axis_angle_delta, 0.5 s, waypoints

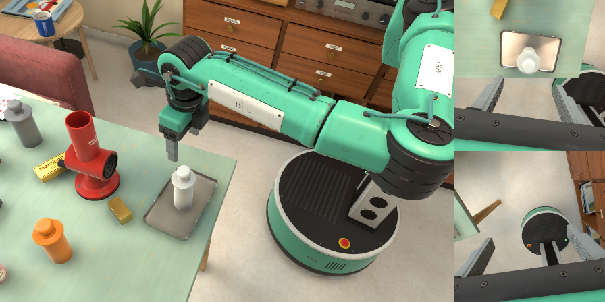R 535 96 436, 0 0 -100, 0 -100 0, 110. L 434 633 251, 1 0 -100, 0 -100 0, 75. Camera 185 1055 832, 21 -60 -77, -88 -45 11

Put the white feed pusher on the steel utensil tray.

right position: 0.0 0.0 0.0; rotation: 0.71 -0.70 0.06 0.1
left position: 0.0 0.1 0.2; rotation: -0.07 0.98 0.20 0.2
